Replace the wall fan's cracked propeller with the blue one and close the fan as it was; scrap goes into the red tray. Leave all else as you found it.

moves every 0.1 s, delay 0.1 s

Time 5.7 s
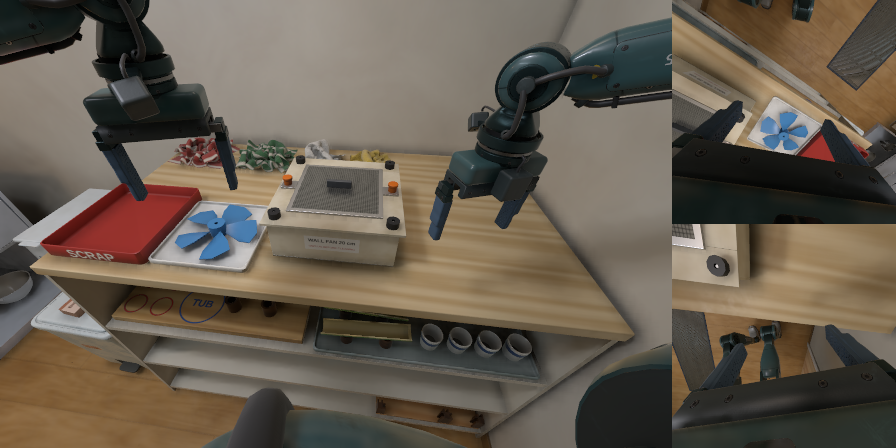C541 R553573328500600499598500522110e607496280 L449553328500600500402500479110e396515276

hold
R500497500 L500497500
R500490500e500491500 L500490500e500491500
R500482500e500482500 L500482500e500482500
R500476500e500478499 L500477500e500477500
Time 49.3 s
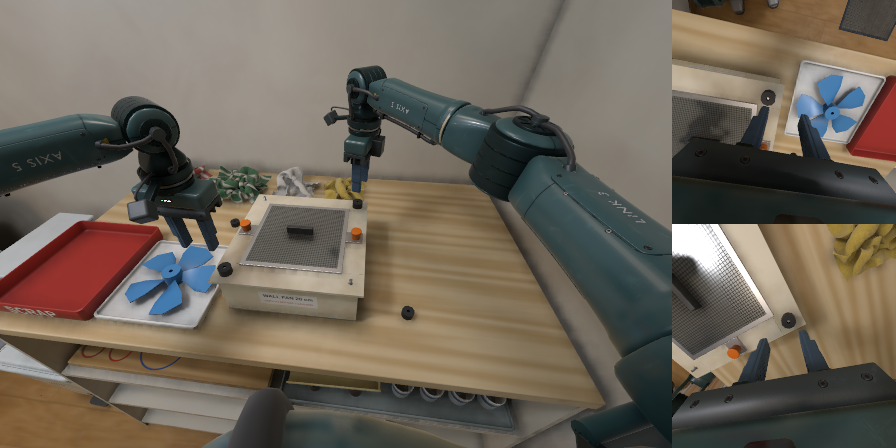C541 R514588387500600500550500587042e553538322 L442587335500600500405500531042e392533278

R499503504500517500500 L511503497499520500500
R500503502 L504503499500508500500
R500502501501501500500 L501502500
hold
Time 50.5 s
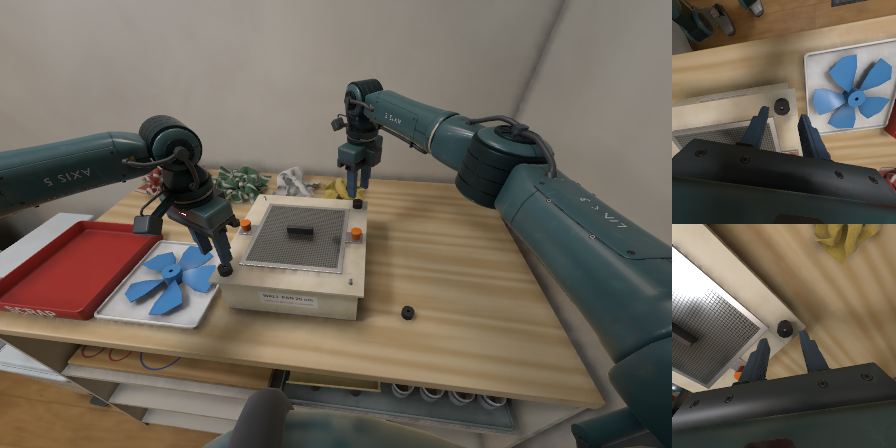C541 R514597388500600500563500578042e551542322 L446595334499600500412500548042e394537280

R501520500 L502520500
R500513500 L500513500
R500507500500500500460 L500508500500500500460
R500504500500500500460 L500503500500500500460
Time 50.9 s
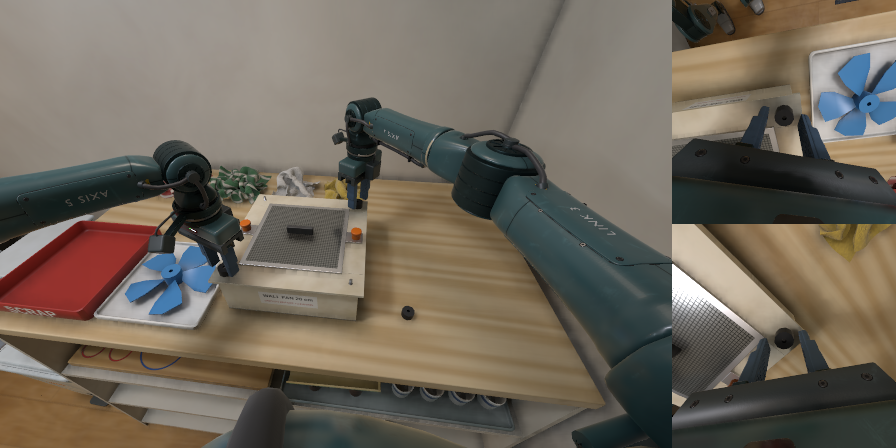C541 R514603388500600500563500578037e550545322 L446602334500600500412500548036e394541280

R500502500500500500463 L500501500500501500464
hold
R500500499500496500500 L501500500500496500500
R500500499500476500500 L501500500500476500500
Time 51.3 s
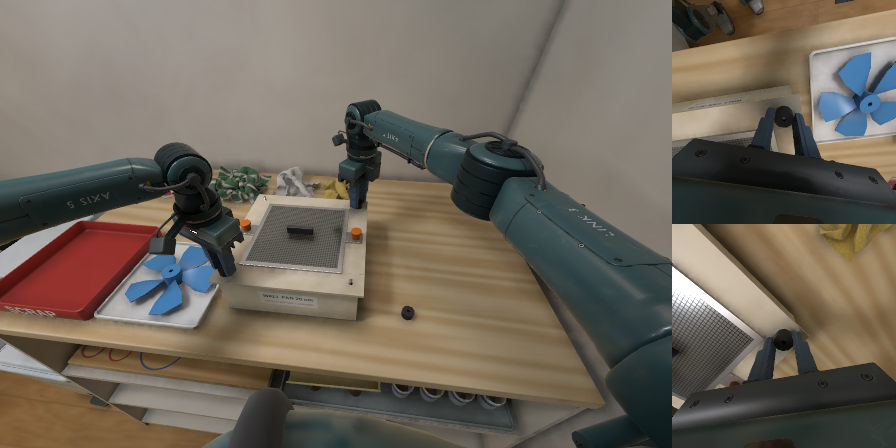C541 R514603388500600500561500579026e551546322 L446602334500600500411500546025e394541280

R500500499500454500500 L500500500500454500500
R500500499500444500500 L500500499500444500500e500498500
R500500499500442499500 L500500499500443500500
R500500499500441499500 L500500499501443500500
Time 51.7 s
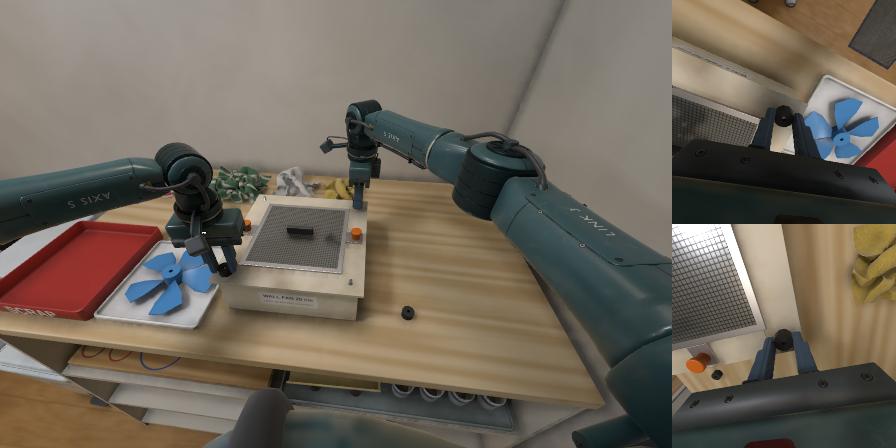C541 R514604388500600500490500600026e551546322 L446602334500600500404500473025e394540280

R500500499500441499500 L500500499501442500500
R500500499500442500500 L500500499500442500500
R500500498500442500500 L500500499500442500500e500498500
R500500498500442500500 L500500499500442500500
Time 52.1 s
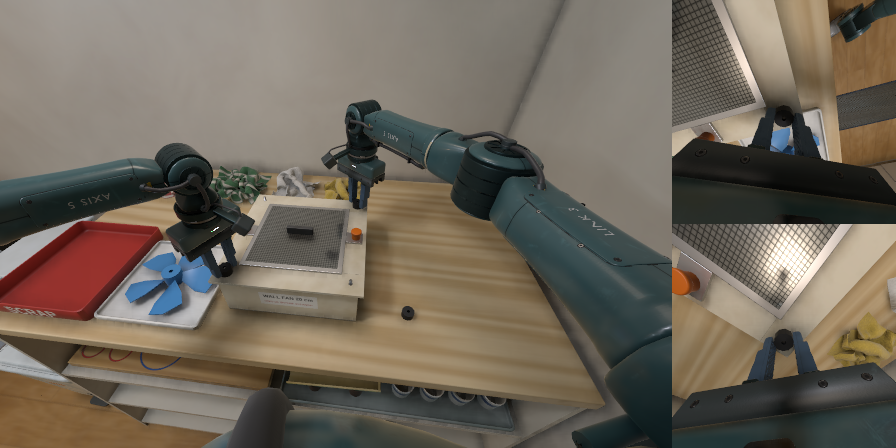C541 R514604388500600500418500557026e551546322 L446603334500600500459500409025e394541280

R500500498500442499500 L500500499500442500500
R500500498500442499500 L500500499500442500500
R500500498499441499500 L500500499500443500500
R501500498499441499500e498500500 L500500499501443500500e500496499
